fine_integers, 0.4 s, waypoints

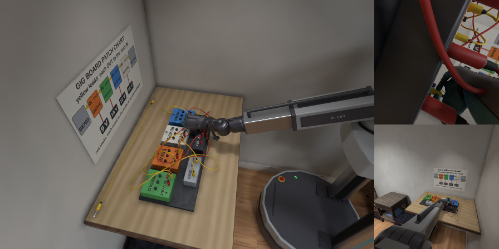R 839 47 84, 57 -75 -33, 79 61 -1, 0, tips 16 37 104, 19 57 103, 7 32 70, -8 29 64, -17 31 56. Base. Camera 548 820 902, 25 -64 -72, -94 -35 -1
83854,4684,8369,8561,17622,-6201,0,1600,3660,10415,1940,5744,10251,692,3211,7001,-769,2866,6372,-1713,3142,5596,0,0,0

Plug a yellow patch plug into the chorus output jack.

83878,4647,7847,8553,17615,-6192,27,1961,5338,9169,2220,4195,9190,692,3213,7017,-804,2894,6256,-1645,3120,5692,-1,0,-1
